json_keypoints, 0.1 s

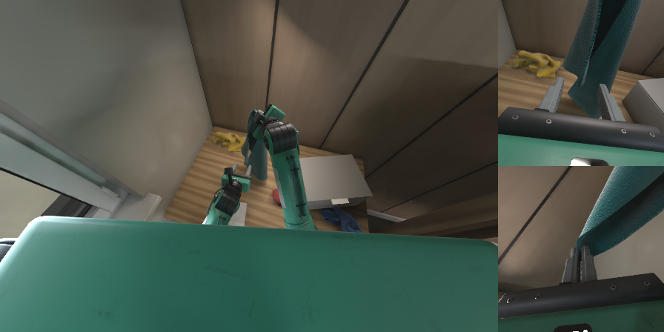R 608 -9 1283, 88 27 -38, -47 52 -71, 4. L 506 52 1075, 92 -18 -34, -19 -98 1, 52. Base. Head 3 58. Camera 122 4 1702, 53 3 -85, 5 -100 0
{"right": {"points": [502.4, -41.1, 1328.9, 614.0, -15.2, 1291.2, 603.0, -2.9, 1274.4]}, "left": {"points": [395.5, 74.2, 1115.5, 499.3, 16.7, 1075.2, 513.2, 87.4, 1074.6]}, "base": [0.0, 0.0, 0.000], "head": [0.052, 1.012]}

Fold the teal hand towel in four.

{"right": {"points": [502.2, -41.1, 1329.0, 614.3, -15.8, 1292.1, 602.3, -2.5, 1273.9]}, "left": {"points": [395.4, 74.1, 1115.5, 499.2, 16.6, 1075.3, 513.1, 87.3, 1074.6]}, "head": [0.050, 1.011]}
